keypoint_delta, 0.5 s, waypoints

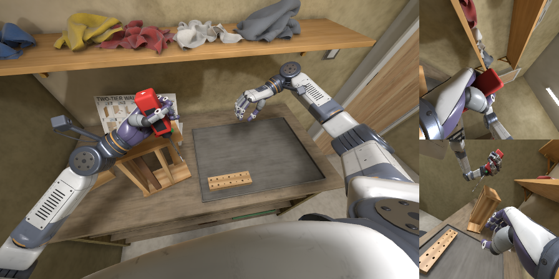R 145 426 446, -33 90 -29, -90 -40 -20, 30, tips 15 24 124, 21 69 125, 4 69 126, -12 70 122, -28 72 109. L -93 228 272, 92 -38 -9, -10 -1 -100, 0, tips 19 -41 118, 21 -54 120, 6 -43 118, -11 -42 111, -28 -61 110. Base. Head -14 52. Camera 737, 0 79 61, 100 0 0

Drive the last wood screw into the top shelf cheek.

R500500500504501500496498499t500500500m500501500r500500500l500500500 L327410510510556479513552478t501462475i499520492m500502499r500501499l505504499 B500500500 E501500
